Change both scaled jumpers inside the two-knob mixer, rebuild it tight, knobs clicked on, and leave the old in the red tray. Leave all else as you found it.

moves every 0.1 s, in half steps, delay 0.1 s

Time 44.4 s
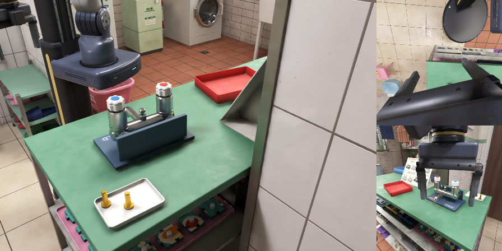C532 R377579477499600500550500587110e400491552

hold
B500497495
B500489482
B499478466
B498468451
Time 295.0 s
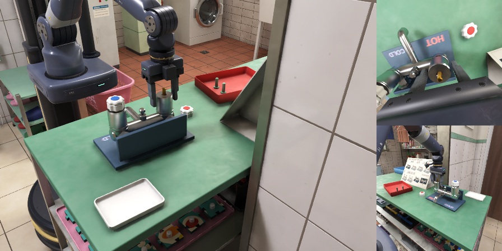C532 R485608456500600500581500558062e427511505

R503434510
R510452522
R522482544
R535508567
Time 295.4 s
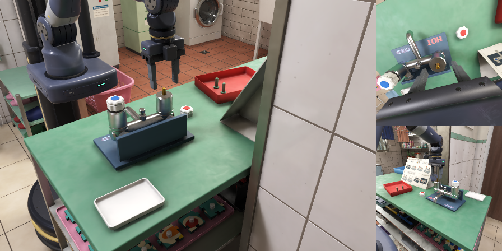C532 R486595458500600500581500558062e424508509

R543534581
R543554581
R539570574
R532582562
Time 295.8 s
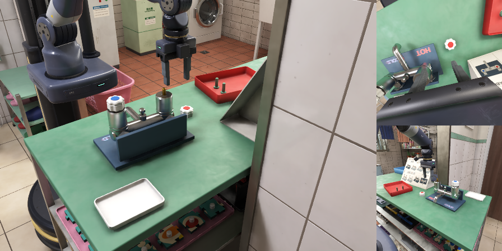C532 R496603476500600500581500558062e431509516

R524588547
R514582529
R507564517
R502540506
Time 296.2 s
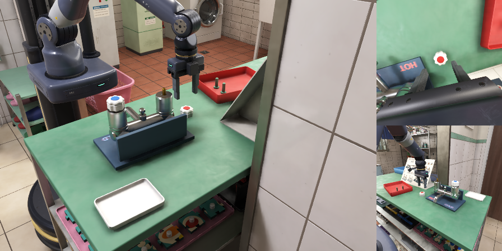C532 R501622485500600500581500558062e439516516

R499520502
R498510501
hold
hold
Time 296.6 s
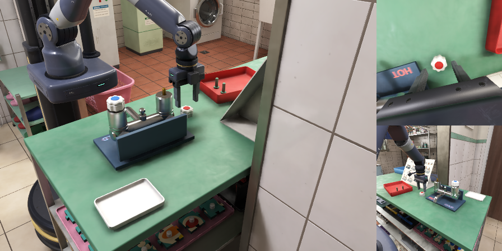C532 R501626485500600500581500559062e440517515

hold
R496518501
R496538501
R496542501
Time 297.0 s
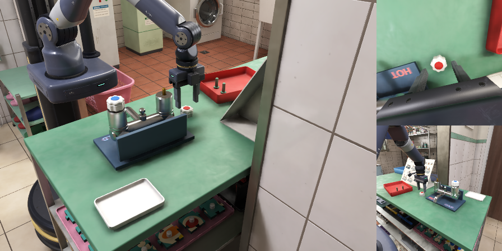C532 R501628485500600500581500559062e441518515

R498534501
R498522501
R498510501
hold
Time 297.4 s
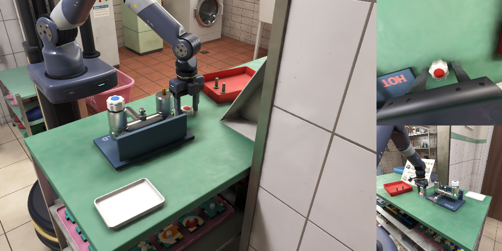C532 R501636485500600500581500559062e444521514

hold
hold
R498498499500502500460
R498498499500502500460
R498498501500500500460
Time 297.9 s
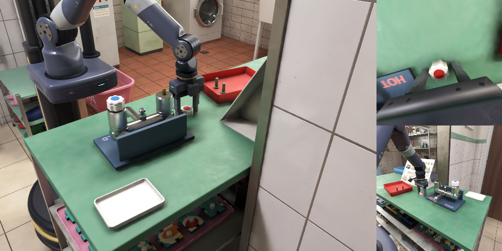C532 R501636485500600500581500558059e444522514

R496498501500500500460
R498498501500500500490
R498498501499500498490
R498488501499500498490
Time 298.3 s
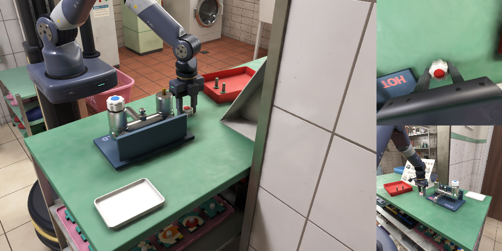C532 R501636485500600500581500558045e444522513

R496468499
R492442492
R486418479
R478408467
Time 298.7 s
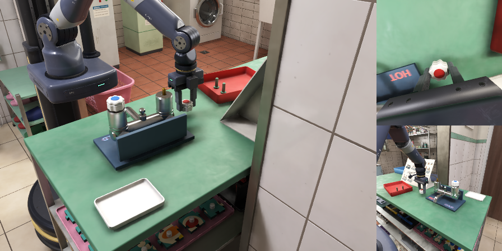C532 R500627484501600500581500558045e441518514

R473406456
R469408448
R466410443
R463416440
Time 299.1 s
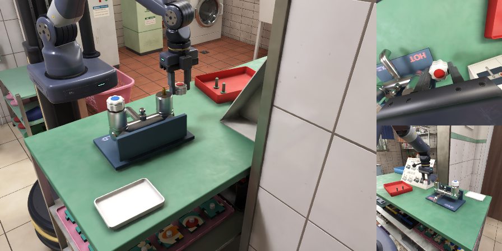C532 R495607474501600500582499558045e432510514

R462420438
R464430439
R466448445
R474472459
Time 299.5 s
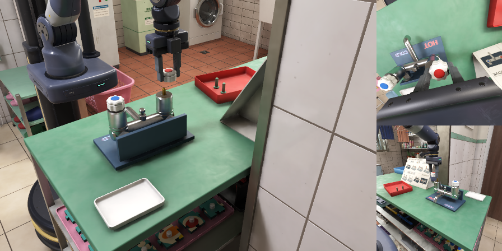C532 R486591460501600500582499558045e423506510

R485492475
R493506490
R495508497
hold
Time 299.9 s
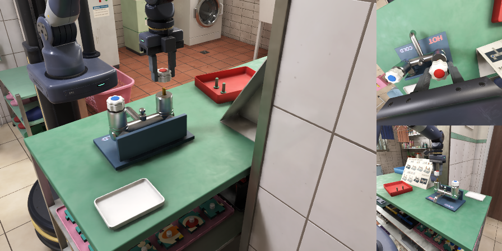C532 R485590456500600500582500558045e423507509

R498500501
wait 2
R498512501
R498526501
R498532501
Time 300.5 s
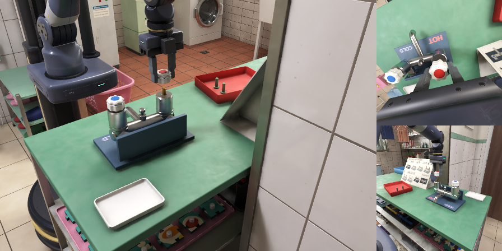C532 R485592456500600500582500558045e423507508

R498528501
R497524503
R498522501
R498522499
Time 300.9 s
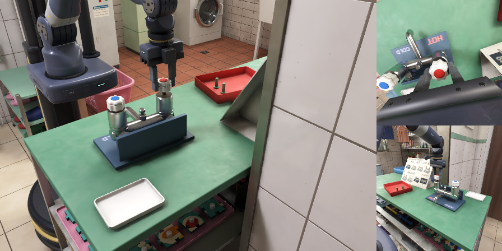C532 R485598456500600500582500558045e424509507

R498520501
R498520499
R498526499
R498526499
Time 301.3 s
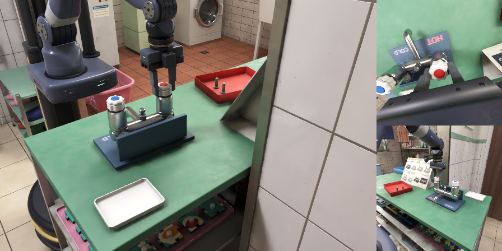C532 R485601456501600500582500558045e425509507

hold
R498518499
R498508499
R498500499
